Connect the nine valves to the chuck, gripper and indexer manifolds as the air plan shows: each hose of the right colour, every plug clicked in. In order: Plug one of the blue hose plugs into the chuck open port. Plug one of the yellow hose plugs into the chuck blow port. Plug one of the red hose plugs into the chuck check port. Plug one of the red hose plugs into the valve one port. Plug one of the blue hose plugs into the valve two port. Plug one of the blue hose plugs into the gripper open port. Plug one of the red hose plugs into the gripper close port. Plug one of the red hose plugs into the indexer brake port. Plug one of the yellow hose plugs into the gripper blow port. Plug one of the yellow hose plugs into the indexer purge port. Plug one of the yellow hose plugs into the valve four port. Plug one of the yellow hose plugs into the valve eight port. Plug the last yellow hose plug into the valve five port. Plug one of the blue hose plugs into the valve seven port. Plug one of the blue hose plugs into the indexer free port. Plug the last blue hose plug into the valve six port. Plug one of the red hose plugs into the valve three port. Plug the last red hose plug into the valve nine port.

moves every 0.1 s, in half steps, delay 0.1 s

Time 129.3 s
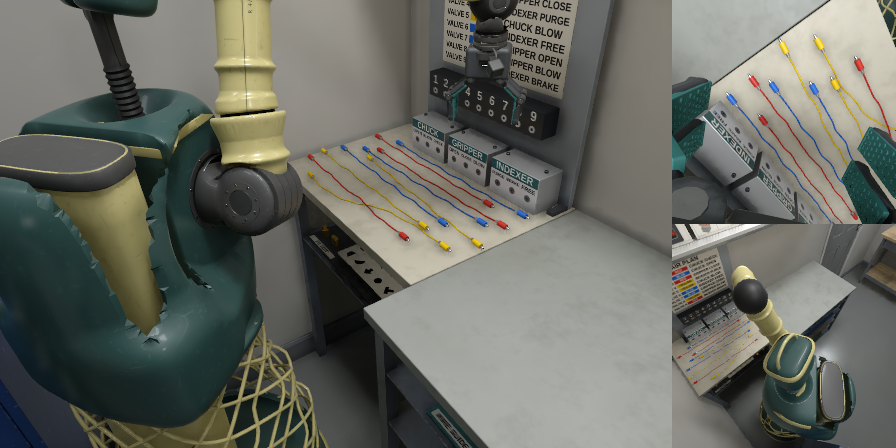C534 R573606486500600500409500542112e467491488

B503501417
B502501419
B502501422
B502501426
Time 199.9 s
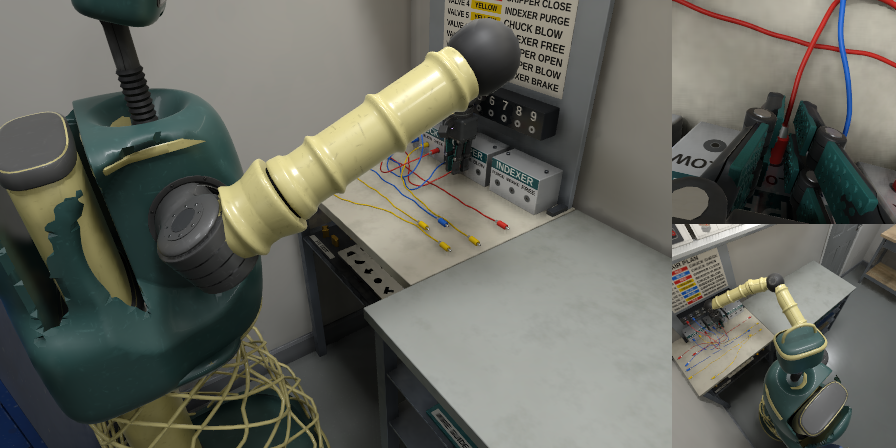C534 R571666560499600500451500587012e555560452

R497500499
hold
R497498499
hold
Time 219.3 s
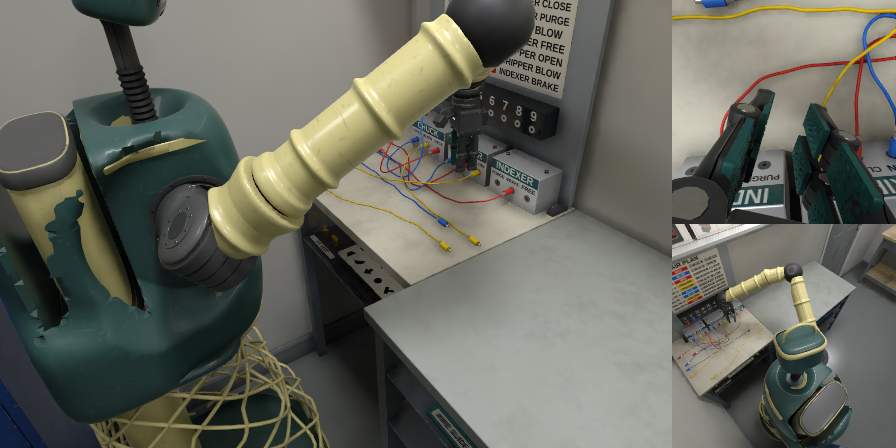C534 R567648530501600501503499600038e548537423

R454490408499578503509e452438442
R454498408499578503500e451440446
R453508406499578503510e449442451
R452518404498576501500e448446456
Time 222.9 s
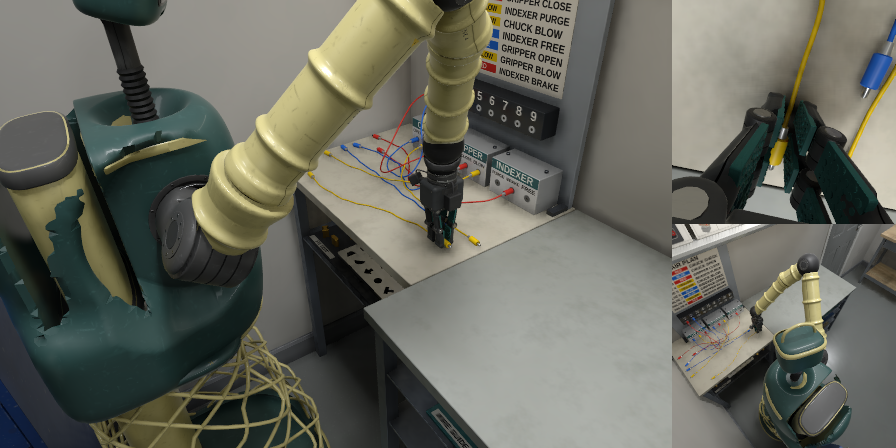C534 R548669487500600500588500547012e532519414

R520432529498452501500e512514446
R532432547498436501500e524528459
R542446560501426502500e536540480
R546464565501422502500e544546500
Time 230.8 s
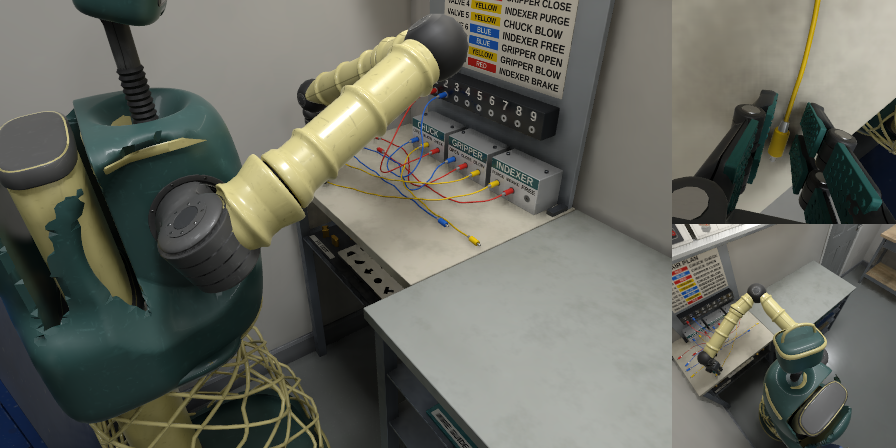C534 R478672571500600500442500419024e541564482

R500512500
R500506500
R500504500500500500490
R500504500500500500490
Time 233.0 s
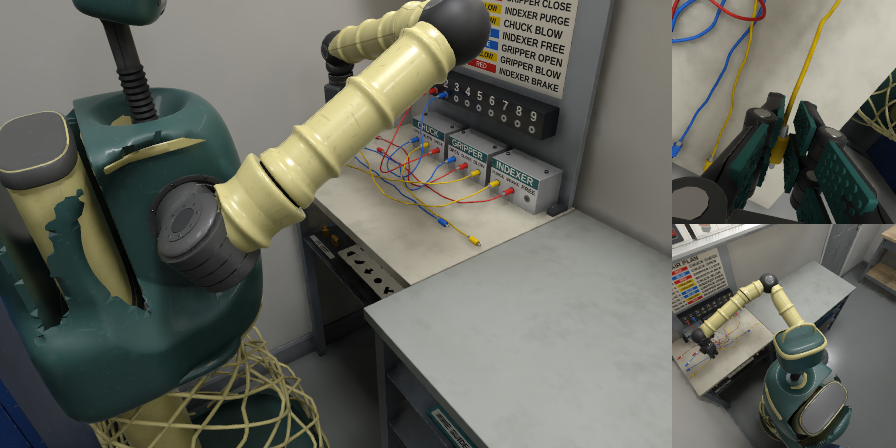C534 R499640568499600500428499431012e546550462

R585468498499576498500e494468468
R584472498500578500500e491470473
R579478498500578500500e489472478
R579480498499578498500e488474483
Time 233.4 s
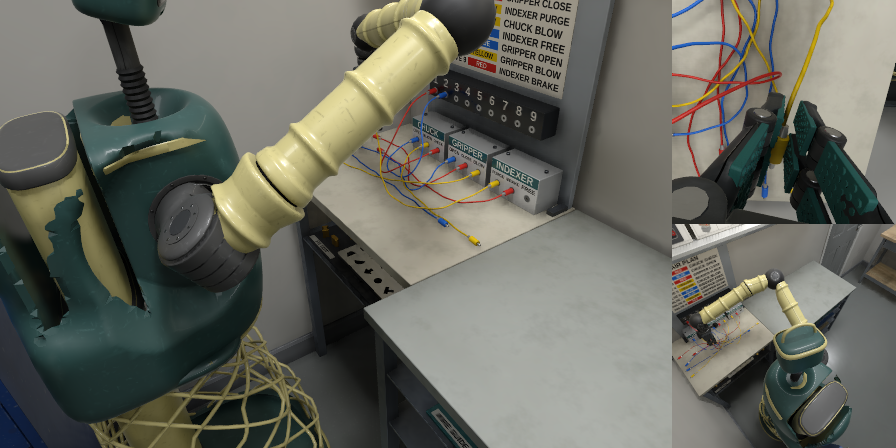C534 R520632568499600500401499488012e544542453

R580480500499578498500e488478489
R582482501499578498500e489478491
R584486500500578500500e490482495
R589488501500578500500e489486499
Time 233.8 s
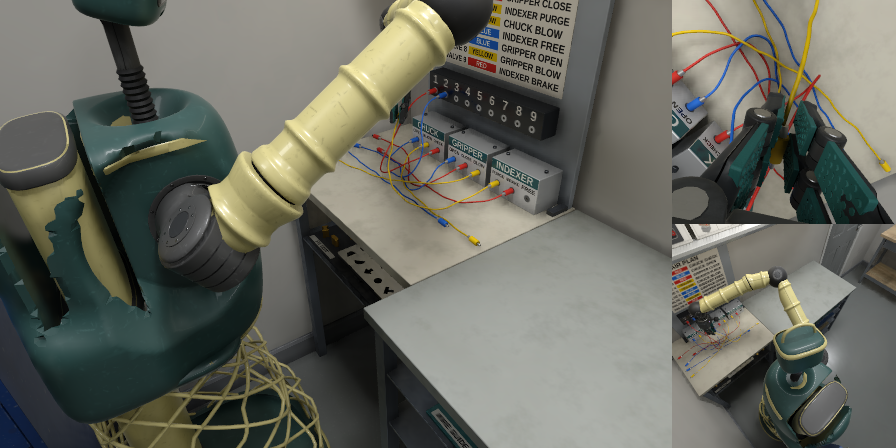C534 R535628567499600500408499539012e543539452

R595488503499574498500e493494504
R596490505499564498500e496500508
R583496505499544498500e501508510
R564500504499524498500e505512509
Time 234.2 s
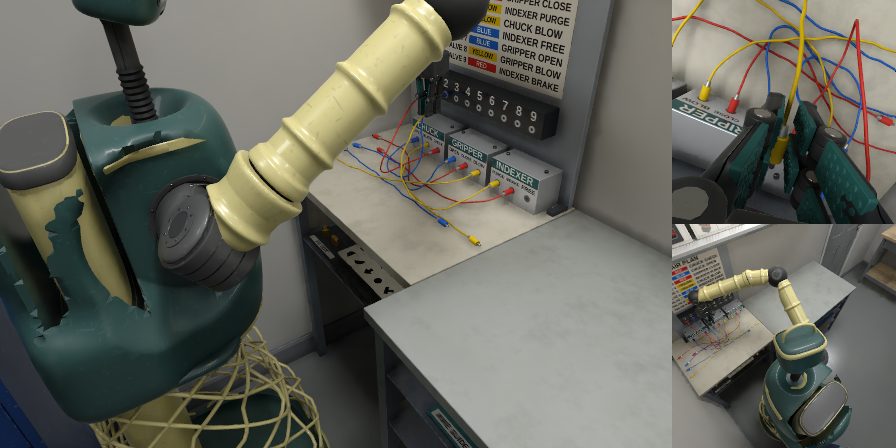C534 R558625568499600500445500584012e542539453

R544502507501510497500
R527502506
hold
R503500501
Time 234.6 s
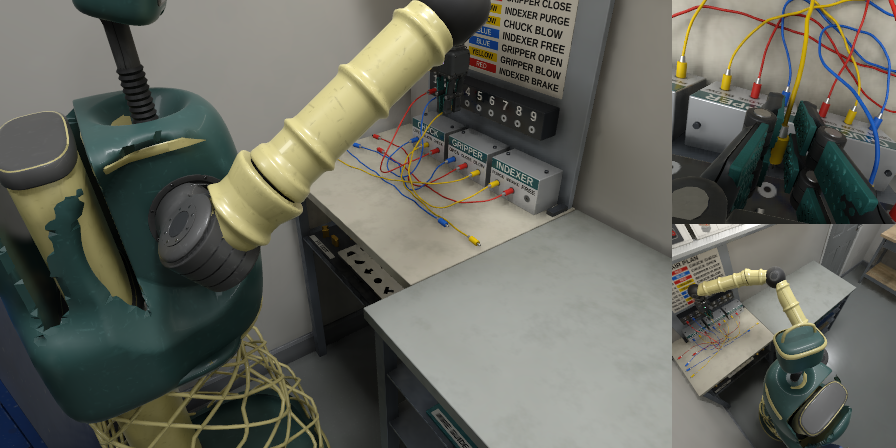C534 R567626569500600500452500588012e543540454

hold
hold
R505500509
R512500517
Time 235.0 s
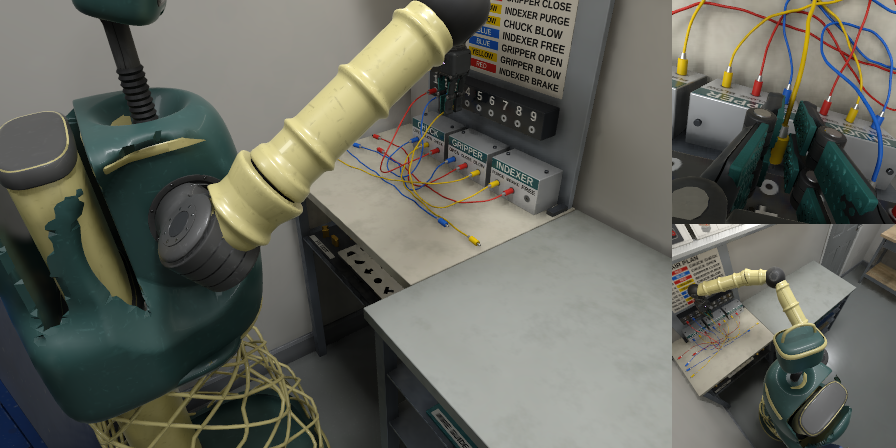C534 R567626570500600500451500587012e543541455

R516500518
R516500512
R513498508
R511498507
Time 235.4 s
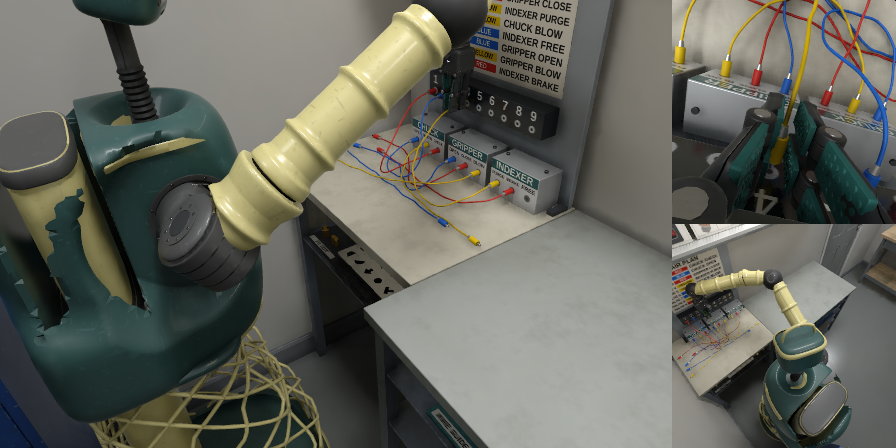C534 R571626573500600500451500587012e543543459

R513500508
R516498510
R516498510e504512507
R516498510
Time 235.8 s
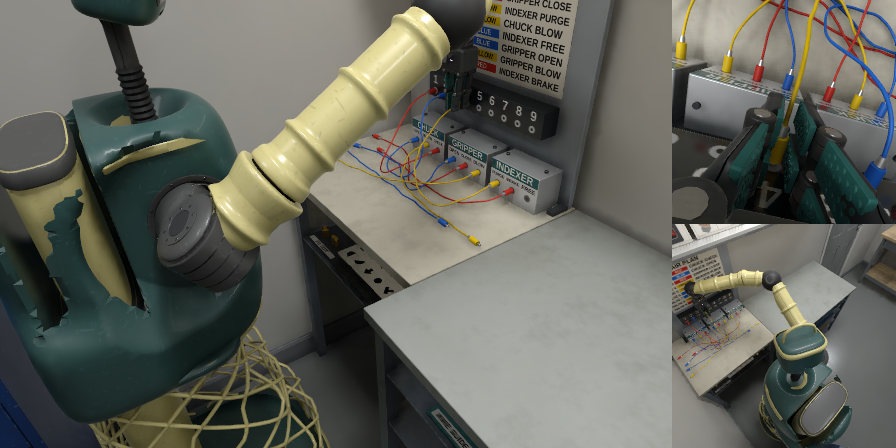C534 R572626574499600499451500587012e543545460

R516498510
hold
hold
R501500502
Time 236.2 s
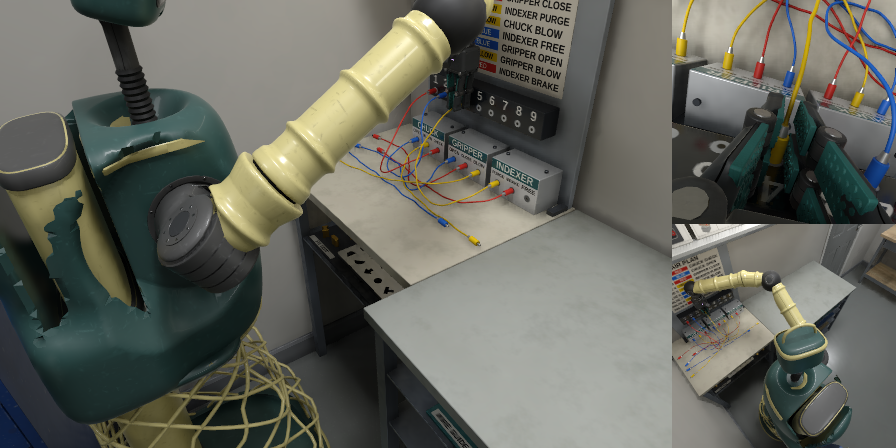C534 R573626574499600499451500587012e543546461

R496500499
hold
R496498499
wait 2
R498500501500500500512
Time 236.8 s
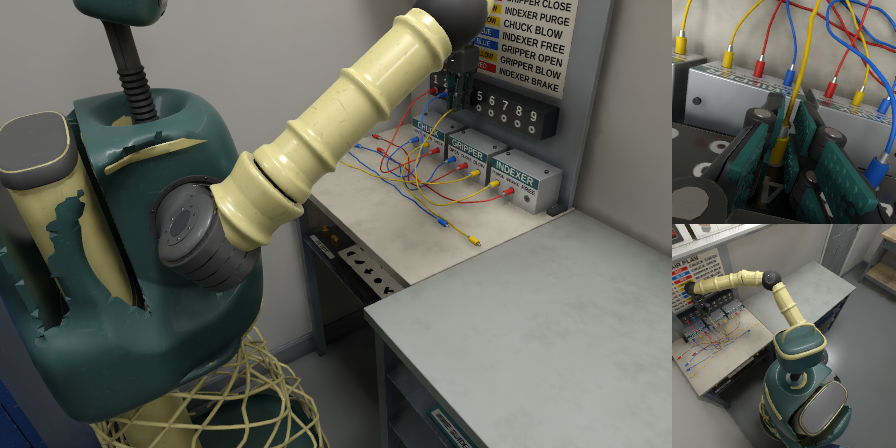C534 R573626574500600500451500587012e543544460

hold
hold
hold
hold
hold
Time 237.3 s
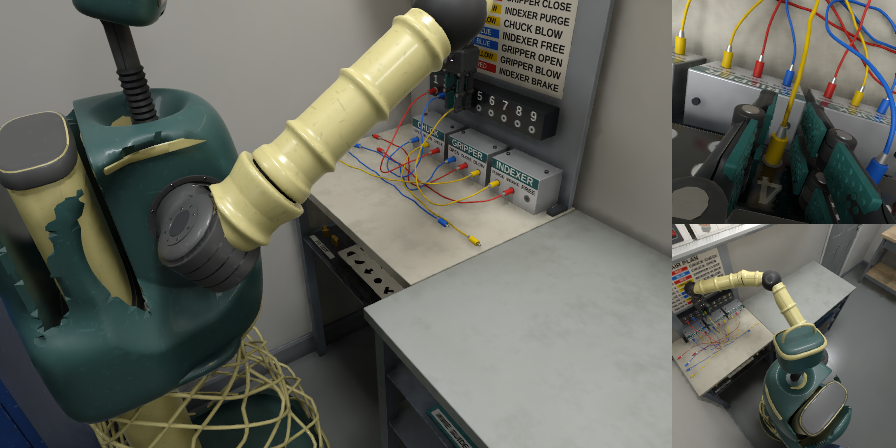C534 R573626574500600500451500587024e543545460

hold
R500486500
R498470501500498500500
R487454504500494500500
R470448510500486500500e488484502
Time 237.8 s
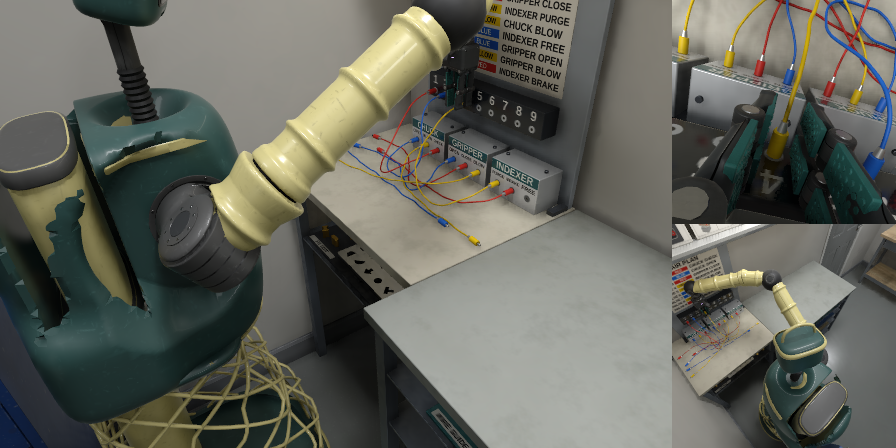C534 R573622574500600500450500587024e541542460

R440450521500472500500e485482507
R411460531498458501500e480482515
R393476539498448501500e478488524
R385494541500440500505e482496529
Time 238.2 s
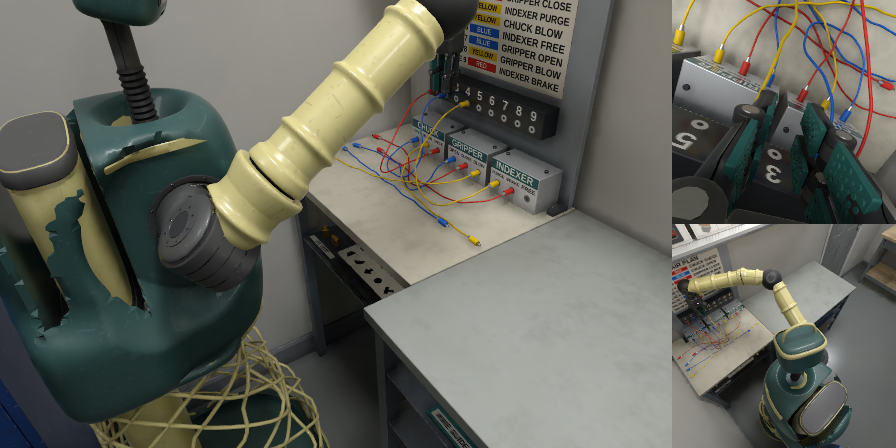C534 R561613578500600500435500576024e539539461

R387512541500436500500e489506531
R390526537500432500513e493514536
R393540539501428502500e496524539
R395550538501428502507e498532545
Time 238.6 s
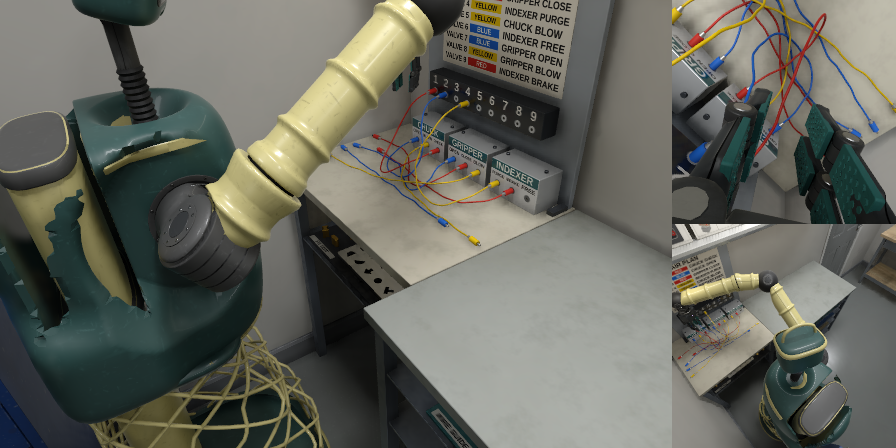C534 R534616588501600500405501531037e535541470

R398558537500430500500e497536549
R404564535500430500507e496540552
R408572534500432500500e496546552
R412578533501438502506e494550554
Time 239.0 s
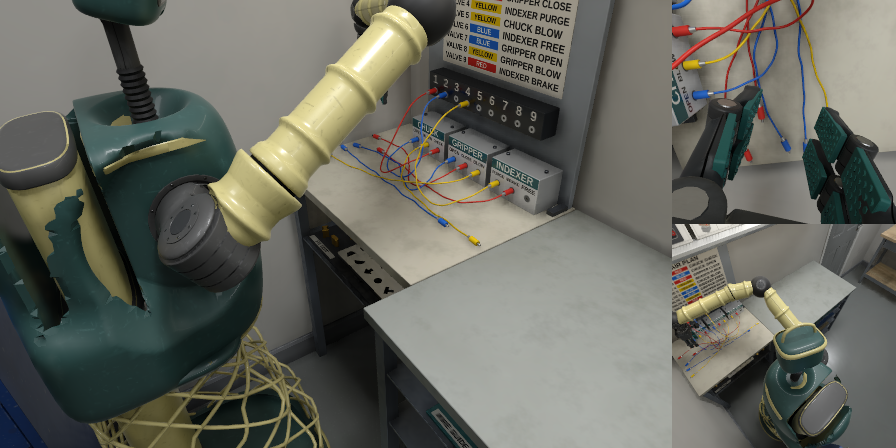C534 R512629596501600500403501478052e534550481

R417582531501444502500e491552556
R421584530500450500500e487552557
R431580528500464500500e486550553
R443572525501478502500e484542547
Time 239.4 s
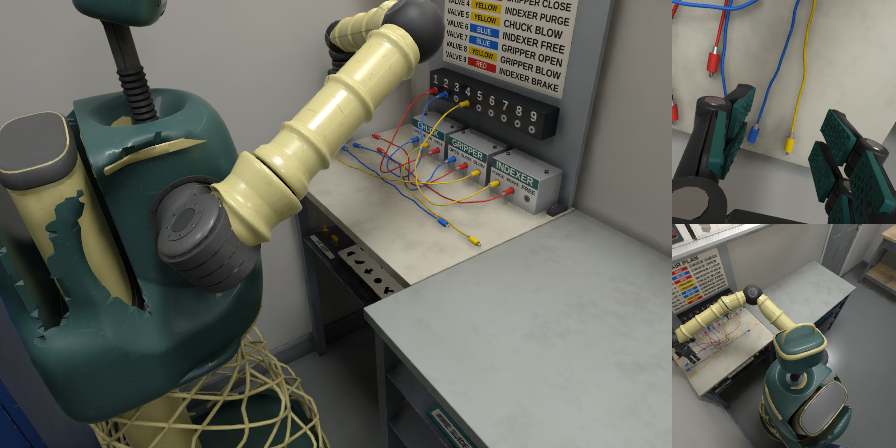C534 R494647602501600499419500441058e531561494

R460554519501488502500e486530534
R473536515502496499500e488518523
R488516508
hold
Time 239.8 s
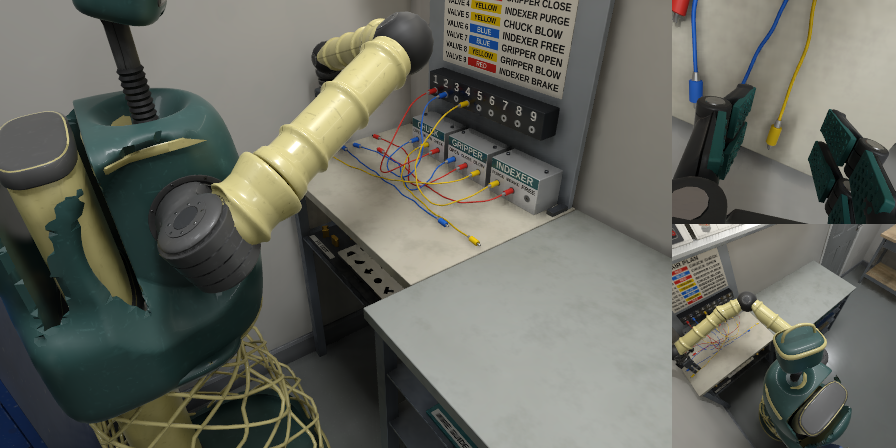C534 R487657606500600500424500435058e528565499

hold
hold
hold
R494516506500502500466
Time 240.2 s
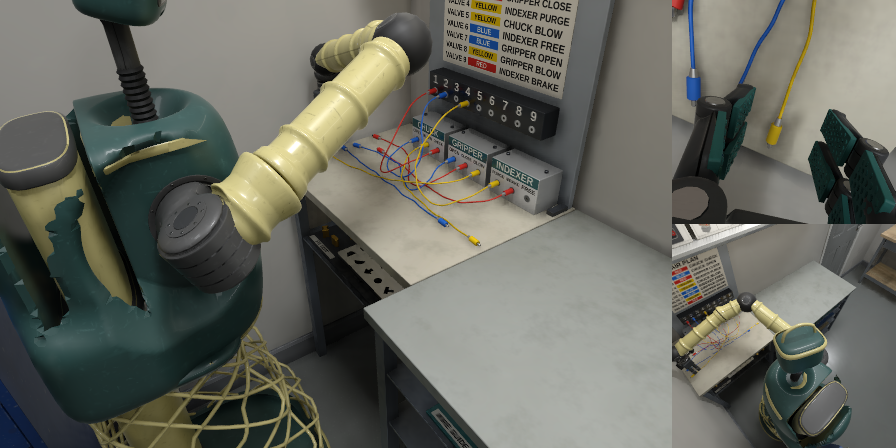C534 R486657606500600500424500435058e528565499

R489532510500504500500
R489544512500504500500
R491544511500504500500e495528518
R490540509
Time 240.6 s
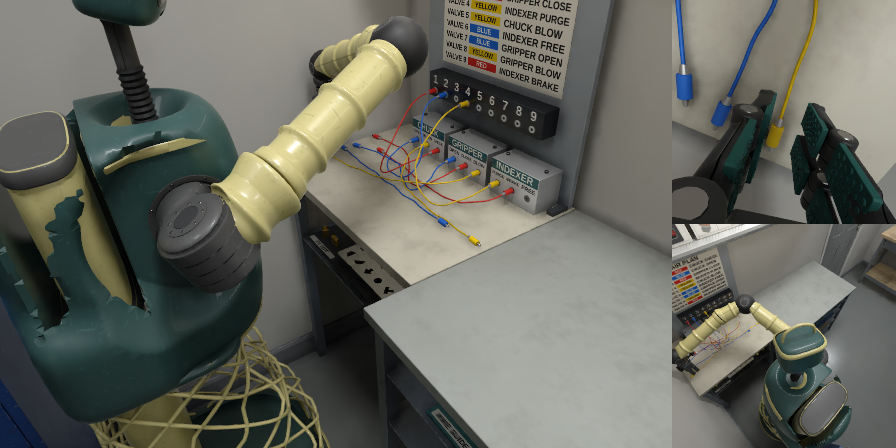C534 R485663608500600500422500437024e527568502

R493532511
R496526508
R497522505
R498516501
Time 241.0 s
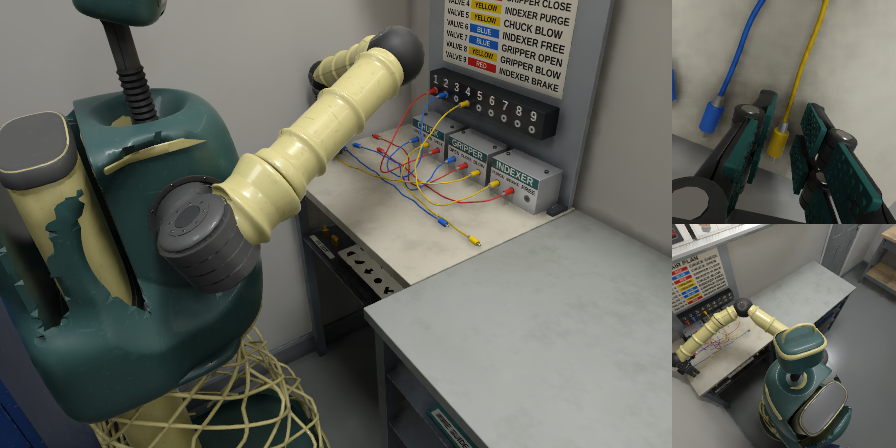C534 R483671610500600500422500438024e525573505

R500510500
hold
R500504500
R500504500500502500476
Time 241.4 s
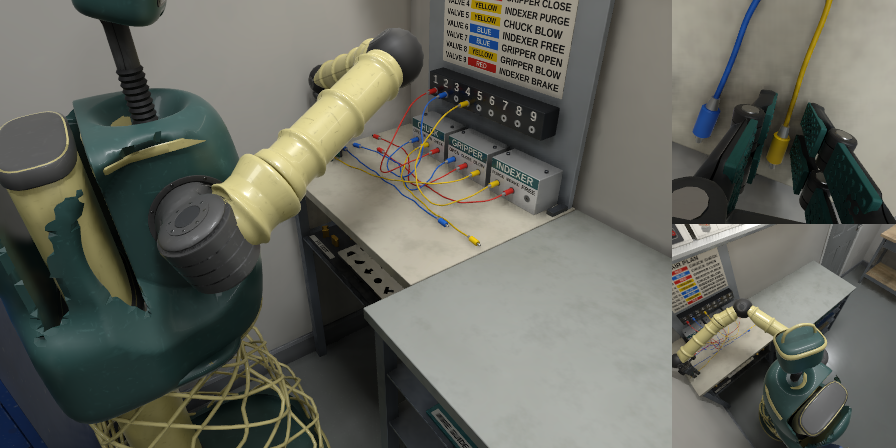C534 R483673610500600500422500438024e525574506

hold
R500502500500500500500
R500502500
hold
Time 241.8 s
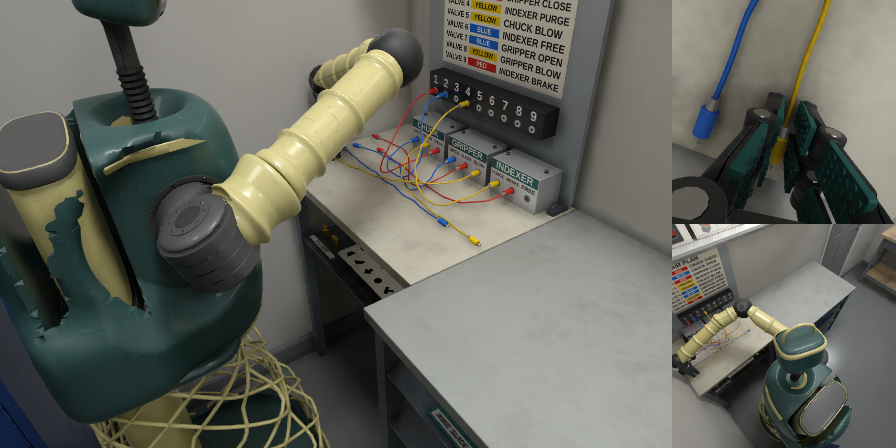C534 R483673610500600500421500438012e525574506

hold
R500490500
R499476496e503492495
R493458485e506478486
R487446473e507464477
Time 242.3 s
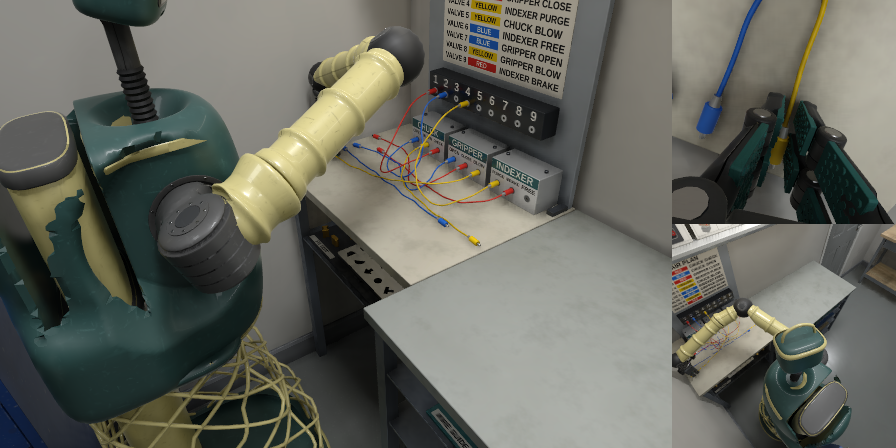C534 R483669609500600500421500438012e526571504

R489438451e514448460
R493434431e524442444
R505432418e532444431
R521434414e538448421
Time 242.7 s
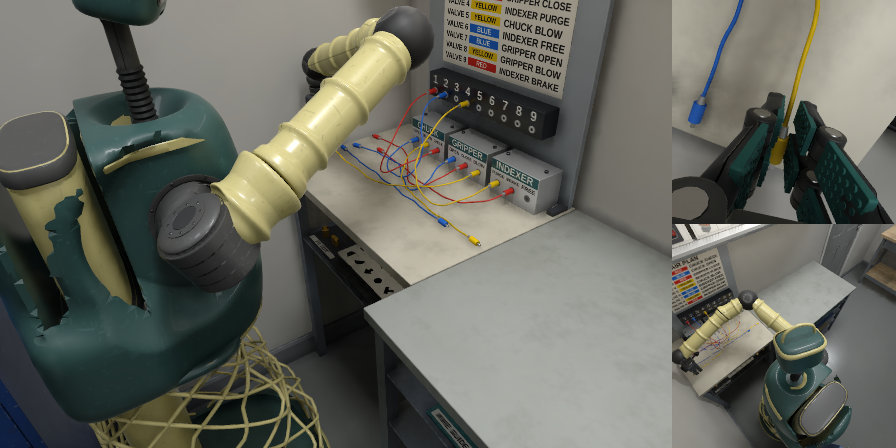C534 R481656598500600501421501438012e529562496

R538440414e540456416
R551446416496502501500e541464411
R562452419498512501500e538468410
R570458423498524501500e533466407
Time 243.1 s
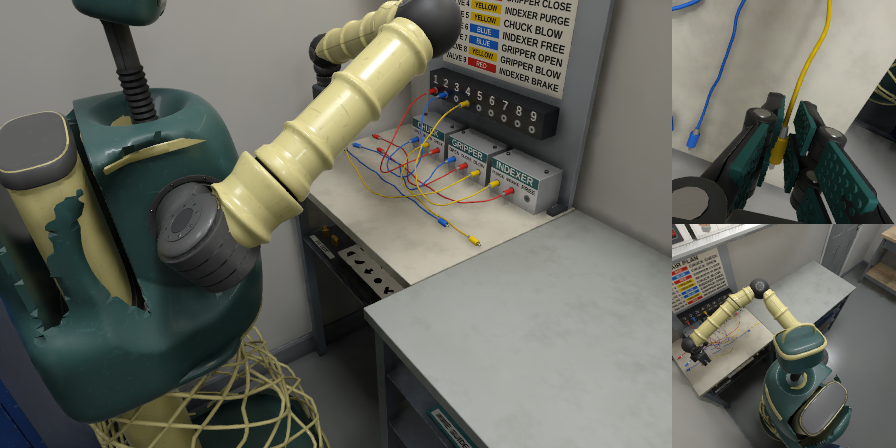C534 R492643578500600501419500441012e540550473

R575462427498534501500e528468409
R581466432498544501500e522470411
R586468435498550501500e516470413
R589472438498556501500e513472416
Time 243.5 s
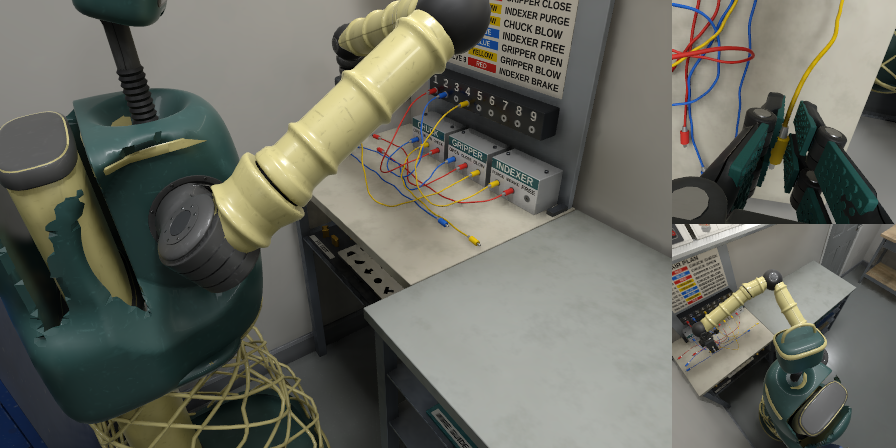C534 R506636565500600501407500464012e544545458

R590474442497558499500e510476421
R594476445497562499500e506478427
R596480446499564498500e503478432
R597482450499564498500e501480437
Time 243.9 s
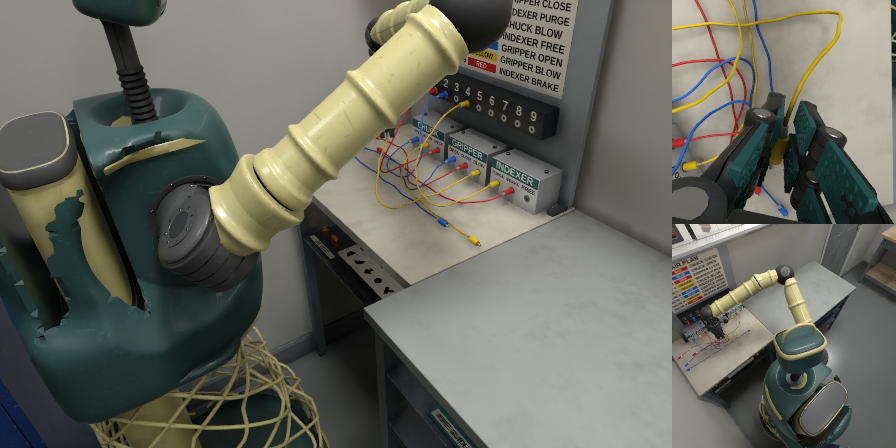C534 R529630551500600500401500514012e547538437

R598484452500562500500e499484444
R599486456498562501500e497488451
R602486457499560498500e499490456
R600488459499558498500e501494464
